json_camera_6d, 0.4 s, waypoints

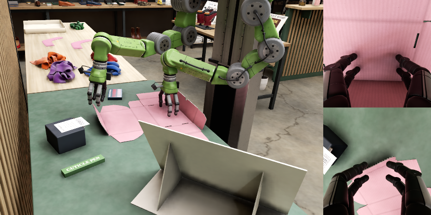R -290 -33 1280, -17 92 35, 7 -34 94, 42, tips 18 -29 146, 18 29 146, -18 29 146, -18 -29 147. L 32 4 1419, -4 90 43, -38 -41 83, 89, tips 18 50 147, 18 -54 147, -18 -51 148, -18 57 147. Base. Camera 637, 4 -90 -43
{"right": {"position": [-0.290, -0.033, 1.280], "rotation": [-0.983, -0.185, 0.007, 0.071, -0.341, 0.937], "gripper": 0.042, "thumb": [0.018, -0.029, 0.146], "index": [0.018, 0.029, 0.146], "middle": [-0.018, 0.029, 0.146], "ring": [-0.018, -0.029, 0.147]}, "left": {"position": [0.032, 0.004, 1.419], "rotation": [-0.926, 0.130, -0.354, -0.376, -0.414, 0.829], "gripper": 0.089, "thumb": [0.018, 0.050, 0.147], "index": [0.018, -0.054, 0.147], "middle": [-0.018, -0.051, 0.148], "ring": [-0.018, 0.057, 0.147]}, "base": [0.000, 0.000, 0.000]}

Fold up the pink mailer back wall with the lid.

{"right": {"position": [-0.282, -0.030, 1.270], "rotation": [-0.956, -0.226, 0.188, 0.249, -0.283, 0.926], "gripper": 0.042, "thumb": [0.018, -0.030, 0.146], "index": [0.018, 0.029, 0.146], "middle": [-0.018, 0.028, 0.147], "ring": [-0.018, -0.028, 0.147]}, "left": {"position": [0.038, -0.008, 1.396], "rotation": [-0.888, 0.170, -0.428, -0.459, -0.413, 0.787], "gripper": 0.065, "thumb": [0.018, 0.038, 0.147], "index": [0.018, -0.041, 0.147], "middle": [-0.018, -0.038, 0.146], "ring": [-0.018, 0.042, 0.147]}, "base": [0.000, 0.000, 0.000]}
